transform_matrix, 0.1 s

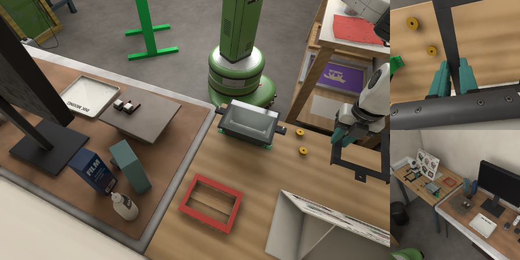R 813 -423 125, 0 0 -100, 85 52 0, 20. Base. Camera 872 -969 692, -49 31 -81, 56 83 -3
matrix: -0.519 0.855 -0.001 0.813 0.855 0.519 -0.003 -0.423 -0.002 -0.002 -1.000 0.125; gripper: 0.020
base: 0.000 0.000 0.000

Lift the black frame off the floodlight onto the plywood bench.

matrix: -0.517 0.856 0.004 0.814 0.856 0.517 -0.001 -0.423 -0.002 0.003 -1.000 0.072; gripper: 0.000
